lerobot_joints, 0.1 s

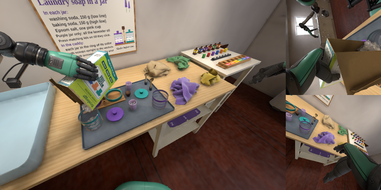R joints 1 67 42 123 83 -94 5, 397 -391 282, 0 0 -100, 97 25 0, 96, tips 15 -12 123, 21 106 124, 4 106 125, -13 107 122, -28 104 102. L joints 35 65 -7 108 113 -76 -104, 496 256 260, 67 -28 -69, 40 92 2, 49, tips 15 -13 124, 21 -77 125, 5 -77 125, -12 -76 122, -27 -76 109. Torso joints 242. Base. Head 3 37. Camera 143 5 498, 71 4 -70, 5 -100 -1
{"right_j1.pos": 1.3, "right_j2.pos": 66.9, "right_j3.pos": 41.9, "right_j4.pos": 122.8, "right_j5.pos": 83.0, "right_j6.pos": -94.4, "right_j7.pos": 5.5, "right_grip.pos": 100, "right_thumb_x.pos": 15.1, "right_thumb_y.pos": -12.1, "right_thumb_z.pos": 123.1, "right_index_x.pos": 21.1, "right_index_y.pos": 105.7, "right_index_z.pos": 124.2, "right_middle_x.pos": 4.0, "right_middle_y.pos": 106.3, "right_middle_z.pos": 125.3, "right_ring_x.pos": -12.5, "right_ring_y.pos": 106.7, "right_ring_z.pos": 121.6, "right_little_x.pos": -28.1, "right_little_y.pos": 104.4, "right_little_z.pos": 102.2, "left_j1.pos": 35.3, "left_j2.pos": 65.5, "left_j3.pos": -7.4, "left_j4.pos": 108.2, "left_j5.pos": 113.1, "left_j6.pos": -75.7, "left_j7.pos": -103.5, "left_grip.pos": 51, "left_thumb_x.pos": 15.2, "left_thumb_y.pos": -13.1, "left_thumb_z.pos": 124.3, "left_index_x.pos": 21.3, "left_index_y.pos": -77.0, "left_index_z.pos": 125.4, "left_middle_x.pos": 4.6, "left_middle_y.pos": -76.7, "left_middle_z.pos": 125.2, "left_ring_x.pos": -12.5, "left_ring_y.pos": -76.2, "left_ring_z.pos": 121.9, "left_little_x.pos": -26.7, "left_little_y.pos": -75.9, "left_little_z.pos": 109.0, "t1.pos": 242.3, "forward.pos": 0.0, "left.pos": 0.0, "turn_left.pos": 0.0, "pan.pos": 2.9, "tilt.pos": 36.9}

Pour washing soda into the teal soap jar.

{"right_j1.pos": 1.2, "right_j2.pos": 66.7, "right_j3.pos": 42.0, "right_j4.pos": 122.9, "right_j5.pos": 83.0, "right_j6.pos": -94.5, "right_j7.pos": 5.4, "right_grip.pos": 100, "right_thumb_x.pos": 14.9, "right_thumb_y.pos": -12.0, "right_thumb_z.pos": 123.1, "right_index_x.pos": 21.1, "right_index_y.pos": 105.6, "right_index_z.pos": 124.2, "right_middle_x.pos": 3.9, "right_middle_y.pos": 106.3, "right_middle_z.pos": 125.3, "right_ring_x.pos": -12.6, "right_ring_y.pos": 106.7, "right_ring_z.pos": 121.6, "right_little_x.pos": -28.2, "right_little_y.pos": 104.3, "right_little_z.pos": 102.2, "left_j1.pos": 34.5, "left_j2.pos": 65.7, "left_j3.pos": -6.6, "left_j4.pos": 108.6, "left_j5.pos": 113.3, "left_j6.pos": -75.2, "left_j7.pos": -103.9, "left_grip.pos": 35, "left_thumb_x.pos": 12.6, "left_thumb_y.pos": -44.1, "left_thumb_z.pos": 117.3, "left_index_x.pos": 19.9, "left_index_y.pos": -61.6, "left_index_z.pos": 123.0, "left_middle_x.pos": 4.5, "left_middle_y.pos": -67.9, "left_middle_z.pos": 122.5, "left_ring_x.pos": -12.0, "left_ring_y.pos": -71.0, "left_ring_z.pos": 121.2, "left_little_x.pos": -26.2, "left_little_y.pos": -74.6, "left_little_z.pos": 109.0, "t1.pos": 242.6, "forward.pos": -0.1, "left.pos": 0.0, "turn_left.pos": 0.0, "pan.pos": 2.8, "tilt.pos": 36.9}
